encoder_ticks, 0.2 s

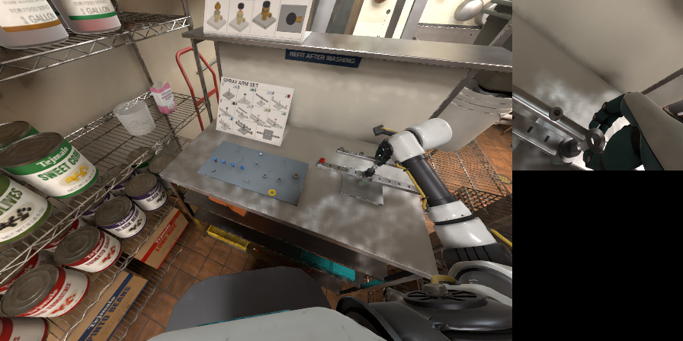R joints 13 57 99 35 -78 38, 473 -553 1052, 1 -2 -100, 85 -53 2, 27, tips 15 24 124, 24 65 125, 6 66 125, -10 42 56, -22 42 51. Torso joints 425. Base. Camera 70 -16 1525, 65 -8 -75, -13 -99 0
2194,2698,3172,2445,1165,2482,27,15,24,124,24,65,125,6,66,125,-10,42,56,-22,42,51,425,0,0,2048

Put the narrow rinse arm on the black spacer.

2188,2692,3166,2440,1174,2480,12,16,41,120,23,58,123,6,58,122,-10,42,56,-21,42,51,425,0,0,2048
